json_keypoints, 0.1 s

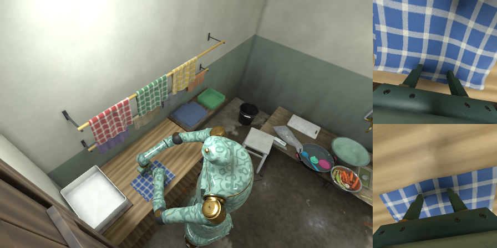R 557 -94 821, 0 1 -100, -54 -84 -1, 59. L 421 -12 822, 3 -4 -100, -53 -85 2, 61. Base. Camera 188 573 2275, 7 -64 -76, -99 -16 4
{"right": {"points": [556.9, -95.1, 940.9, 578.2, -60.7, 821.2, 535.3, -127.6, 820.7]}, "left": {"points": [417.2, -7.1, 941.6, 399.4, -45.7, 822.3, 442.4, 22.6, 821.1]}, "base": [0.0, 0.0, 0.000]}

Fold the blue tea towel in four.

{"right": {"points": [557.3, -95.1, 939.4, 578.7, -60.7, 819.6, 535.7, -127.6, 819.1]}, "left": {"points": [417.6, -7.2, 940.1, 399.8, -45.8, 820.9, 442.8, 22.6, 819.6]}, "base": [0.0, -0.1, 0.000]}
